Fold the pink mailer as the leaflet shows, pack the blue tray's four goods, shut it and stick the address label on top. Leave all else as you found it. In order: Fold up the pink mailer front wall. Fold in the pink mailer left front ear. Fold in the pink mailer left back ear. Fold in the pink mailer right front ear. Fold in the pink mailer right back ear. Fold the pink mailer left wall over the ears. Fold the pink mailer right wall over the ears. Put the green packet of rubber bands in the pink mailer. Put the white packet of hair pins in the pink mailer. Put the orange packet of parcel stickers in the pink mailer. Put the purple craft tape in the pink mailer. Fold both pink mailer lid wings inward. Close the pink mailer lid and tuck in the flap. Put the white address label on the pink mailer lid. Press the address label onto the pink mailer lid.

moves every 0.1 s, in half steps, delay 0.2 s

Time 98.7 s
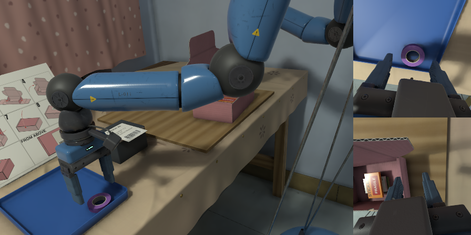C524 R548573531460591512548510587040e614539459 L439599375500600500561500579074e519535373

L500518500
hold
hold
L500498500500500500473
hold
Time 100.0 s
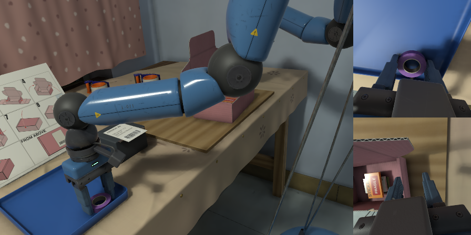C524 R548573531460591512548510587040e614539459 L439607375500600500562500578052e518535373

hold
hold
L500500500500500500504
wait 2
L506468505500502500500
L513438515500506500500
L535442546503518500500
L560460577504532499500
L575474591504538499500
L579482596504540499500
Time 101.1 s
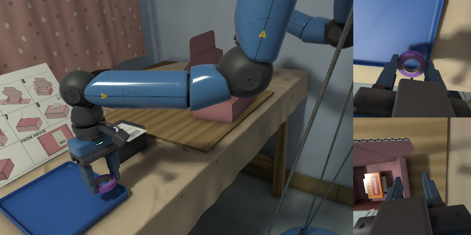C524 R548573531460591512549510587040e614539459 L443597380499600500567500574052e523536374

L583484596506540501500
L585482592506540505500
L589480586506540508500
L594478583506540508500
L597476578506536505500
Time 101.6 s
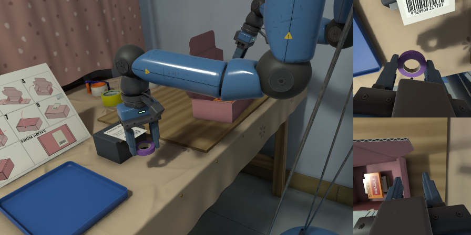C524 R548573531460591512549510587040e614539459 L467590408497600505591501541052e541539374

L599478574508532504500
L601480573508528501500
L601482573507526500500
L593486581503526498500
L580488595500528497500
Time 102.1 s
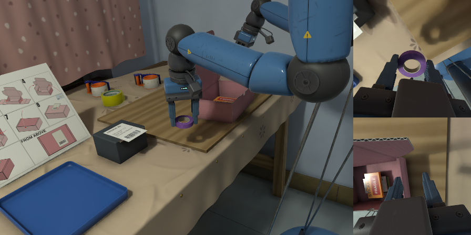C524 R548573531460591512549510587040e614539459 L494584429494599511599505511052e552539366

L567492607496532498500
L559496613494534499500
L555498615494532499500
L554496614492532499500
L554494614492532499500
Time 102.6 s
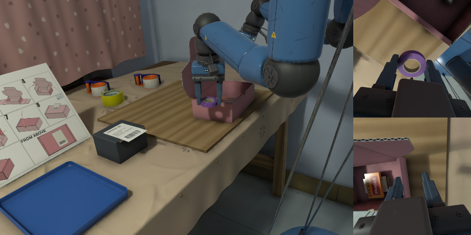C524 R548573531460591512549510587040e614539459 L514582457497600510598504482052e545539375

L554496614493532500500
L553502612493532500500
L550512604494530499500
L535540573497522500500
L517564537500512500500
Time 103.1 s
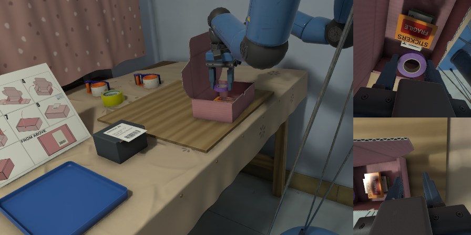C524 R548573531460591512549510587040e614539459 L527582485499600502590502456052e541533405

L507564513
L501550502502502499517
L502528499
hold
hold
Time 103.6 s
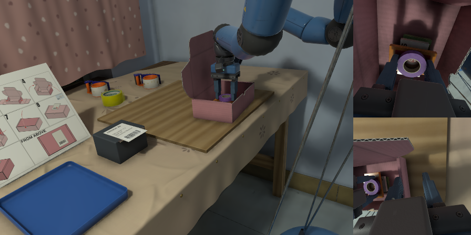C524 R548573531460591512549510587040e614539459 L532597495500600500584500446052e541528416

hold
hold
hold
hold
R497494490501484504496 L498450497
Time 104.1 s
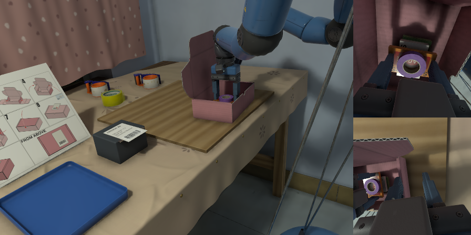C524 R548573531460591512549510587040e614539459 L532597495500600500584501446069e541528416

R493490480501466509500 L492406489504498499467
R493490476501458509500 L479416461514496495500
R493488473503454510500 L466446428523494491500
R491486470501452512500 L455468409529492489500
R491486470501452512500 L451482404532492490500
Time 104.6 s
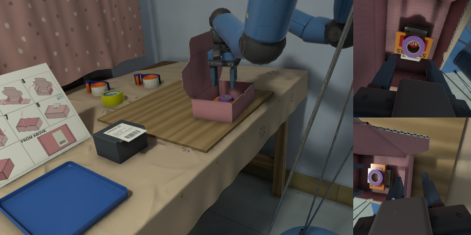C524 R547572528454589504528511595038e614539459 L530583492501600506585502448061e541531409

R491488474503456510500 L450490403532492490500
R493490480501464509500 L448492407531492488500
R497494490501480504500 L436492418525492487500
L421492431518492487500
L408492443513490483500
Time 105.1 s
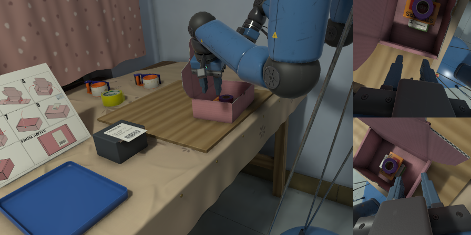C524 R545568520447583484485510598036e613538462 L517577466510593535589507456036e545539375

L400494453509490479500
L395496457507492475500
L397494456509492474500
L399492454510490473500
L405492457509492474500
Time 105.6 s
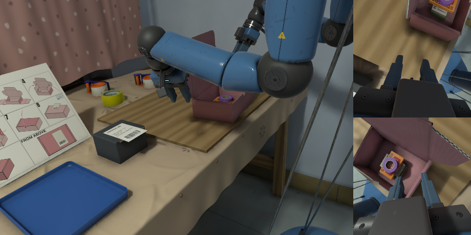C524 R545568520447583483483510598036e613538462 L488575449525583549593493464036e541539375

L443494475506496484500
L483498493
L502500499
hold
hold
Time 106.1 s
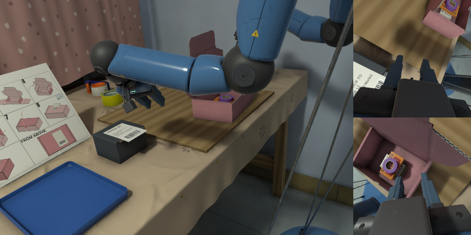C524 R544568520448583483483510598036e613538462 L472574442535575556593481468036e526537380

hold
hold
R497500500
R499500498
hold
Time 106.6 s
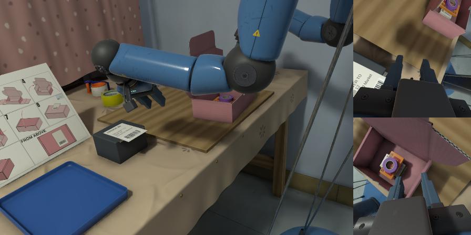C524 R545568520448583483483510598036e613538462 L473574442534576555593481468036e526537380

hold
hold
B499499500
B496493500
B492484500
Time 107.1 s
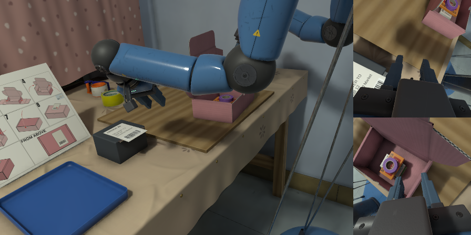C524 R545568520448583483483510598036e613538462 L473574442534576555593481468036e526537380

B487475500
B484468500
B481463500
B480460500
B479459501
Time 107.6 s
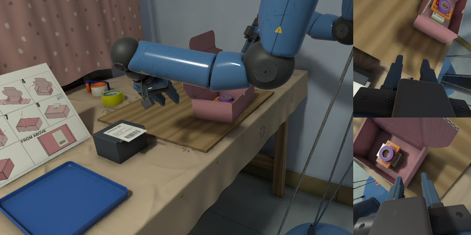C524 R557568524448583483483510598036e624538466 L486574446535576555593481468036e537537384

B480460501
B481462500
B483466500
B485472500
B489480500
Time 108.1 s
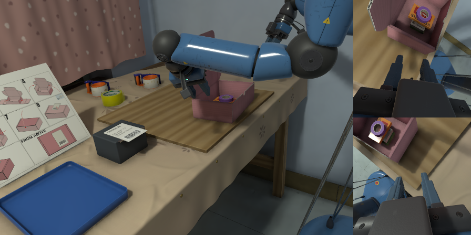C524 R581568533448583483483510598036e647538475 L509574455534576555593481468036e561537393

R496498498 B494488500
hold
hold
L494502499
hold
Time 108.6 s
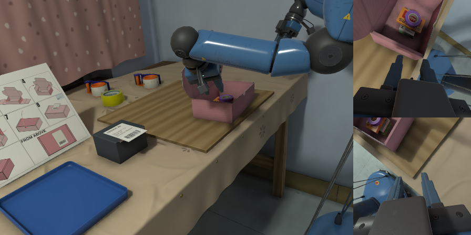C524 R589568536447583483483510598036e657538479 L518573458534576555593482468036e571537396

hold
R473498507501484502500 L465488506501510509500
R438500512502468503500 L421482510502520516500
R417500518502460506500 L404484517501522519500
R408502519502456506500 L410488522501522519500
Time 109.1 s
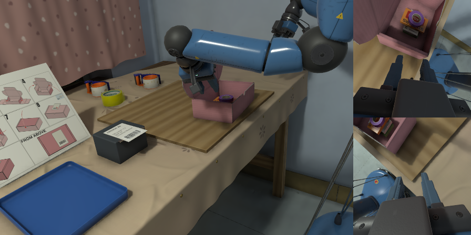C524 R584568537448583479474509596036e655538481 L512572459534577554592486463036e567536397

R405500518503452505500 L426486528502520516500
R408498519505452507500 L445484527502516513500
R412496518505454507500 L474488516501508509500
R415496519503456505500
R426498516503462505500
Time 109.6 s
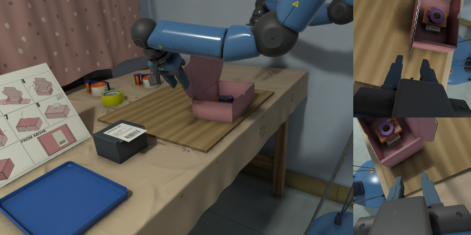C524 R558569542458581460435504576036e636528502 L491568465532581549584499446036e547526406

R436498514503468505500
R457500509502480503500
R483498504501492502500
hold
hold
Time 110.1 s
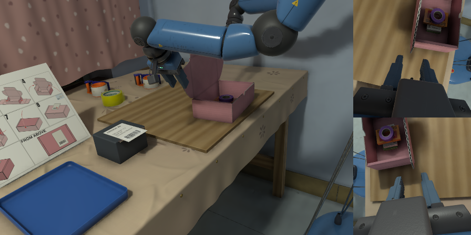C524 R542569546469580450416501554036e615508518 L491568466532581549584500446036e547526406

hold
hold
R501500502
hold
hold
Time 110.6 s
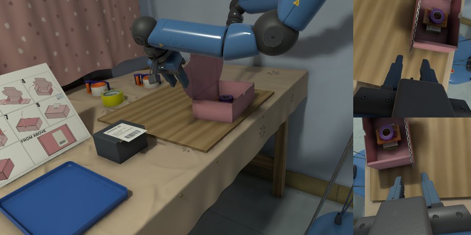C524 R542568546468581450416500554036e615507518 L491568465531581550584500447036e547526406

L500498500
hold
hold
R488500486 L508500514
R471500466500500497500 L516500533
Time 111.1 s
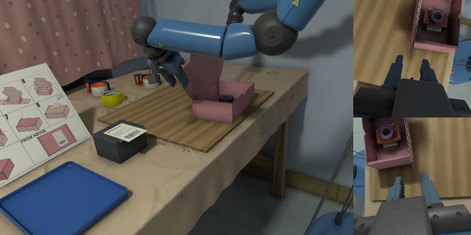C524 R542568546468581450416500554036e615507518 L491568466531581550584500447036e547526406

R467500460 L518502539499500498500
R471500466 L517502534
R483500480499500498500 L511500522
R494500492
hold
